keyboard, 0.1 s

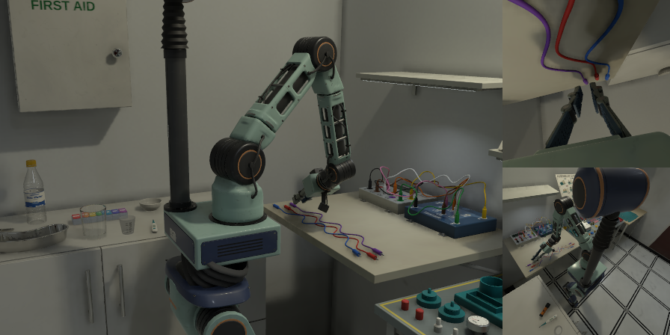R 166 510 1714, -33 53 78, -92 1 -40, 20. Base. Camera 555, 0 23 97, 100 0 0

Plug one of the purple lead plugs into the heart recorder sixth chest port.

> a2 f2 w5
